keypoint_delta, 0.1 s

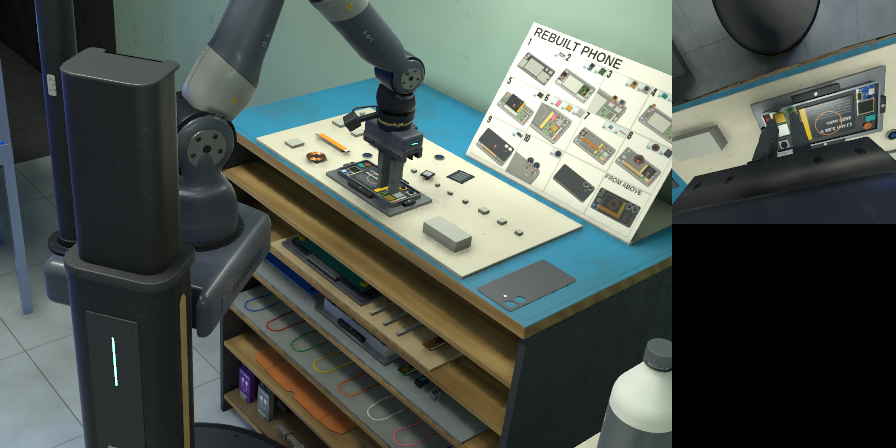R 144 830 1561, 0 100 0, -61 0 79, 19. Base. Camera 879, 3 51 86, 100 -6 0

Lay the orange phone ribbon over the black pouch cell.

R486490534524501469475501532 B500500500
